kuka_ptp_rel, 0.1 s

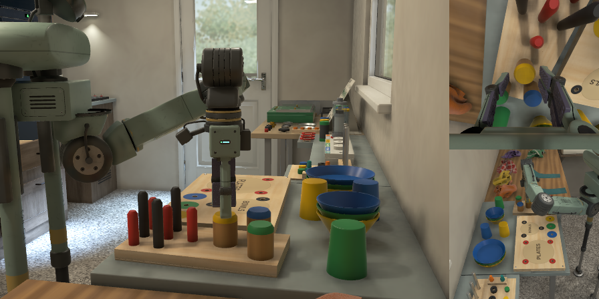R joints -20 111 72 112 -116 -98 -97, 539 -271 101, 0 0 -100, 0 100 0, 57. Torso joints 526. Base. Camera 501 -1107 351, 5 98 -18, 100 -5 -1

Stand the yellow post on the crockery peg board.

PTP_REL {A1 -0.01, A2 -0.67, A3 0.79, A4 0.66, A5 0.87, A6 0.62, A7 -0.23}
